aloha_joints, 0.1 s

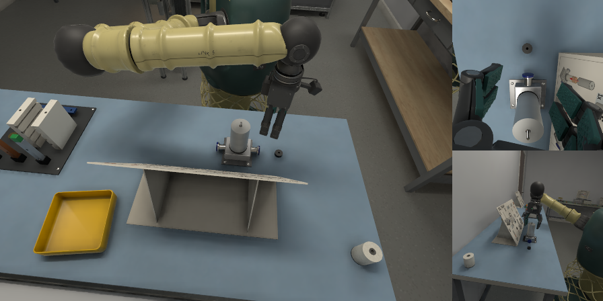R joints 119 47 85 114 -65 -97 17, 614 -153 1029, 1 0 -100, 77 -63 0, 78. Torso joints 455. Base. Camera 969 -422 1504, -52 19 -83, 31 95 3
[2.081, 0.828, 1.489, 1.996, -1.140, -1.693, 0.297, 0.70, 0.455, 0.000, 0.000, 0.000]

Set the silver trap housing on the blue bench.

[2.151, 0.908, 1.443, 2.024, -1.105, -1.719, 0.680, 0.70, 0.455, 0.000, 0.000, 0.000]
